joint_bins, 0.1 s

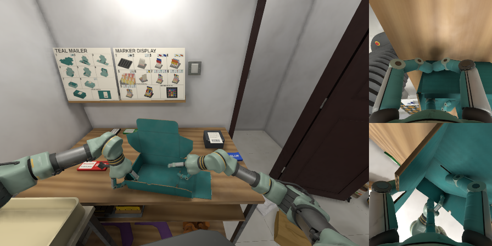R joints 41 40 -49 112 -137 57 61, 544 -68 49, 49 69 -54, -86 47 -19, 69, tips 0 -43 145, 37 21 146, -37 22 146. L joints 83 35 -92 94 -122 98 40, 516 166 22, -3 -7 -100, 98 19 -4, 7, tips 0 12 131, 7 0 125, -13 -7 132. Torso joints 282. Base. Head -12 30. Camera 111 -19 562, 84 -18 -50, -21 -98 0

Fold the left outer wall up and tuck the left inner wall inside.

128 128 128 127 129 128 127 151 128 128 128 128 128 128 128 128 128 123 130 134 120 141 124 115 0 128 128 128 128 128 128 128 128 128 128 128 128 128 128 128
